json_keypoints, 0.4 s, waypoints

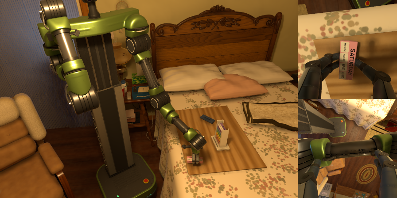R 259 -221 1534, 0 0 -100, 100 0 0, 126, tips 0 -75 146, 12 74 147, -12 74 147. L 521 340 785, 0 -1 -100, -80 60 0, 31, tips 0 24 145, 12 -24 147, -12 -24 147. Base. Camera 1205 -311 1881, -74 38 -55, 49 87 -7
{"right": {"points": [259.5, -220.5, 1654.4, 186.2, -220.5, 1534.6, 332.3, -220.5, 1534.3], "thumb": [0.0, -74.9, 145.6], "index": [11.5, 73.7, 146.7], "middle": [-11.5, 73.7, 146.7]}, "left": {"points": [520.9, 341.2, 905.0, 500.4, 355.5, 784.9, 540.8, 325.0, 785.1], "thumb": [0.0, 23.6, 144.8], "index": [11.5, -24.1, 146.6], "middle": [-11.5, -24.0, 146.6]}, "base": [0.0, 0.0, 0.000]}

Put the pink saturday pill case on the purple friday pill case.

{"right": {"points": [258.9, -220.6, 1654.5, 185.7, -220.6, 1534.6, 331.8, -220.7, 1534.3], "thumb": [0.0, -74.8, 145.6], "index": [11.5, 73.6, 146.8], "middle": [-11.5, 73.6, 146.8]}, "left": {"points": [519.3, 394.5, 987.6, 509.0, 402.4, 867.0, 529.1, 373.8, 868.5], "thumb": [0.0, -0.4, 134.7], "index": [11.5, -4.0, 139.9], "middle": [-11.5, -3.0, 139.6]}, "base": [-0.1, 0.1, 0.000]}
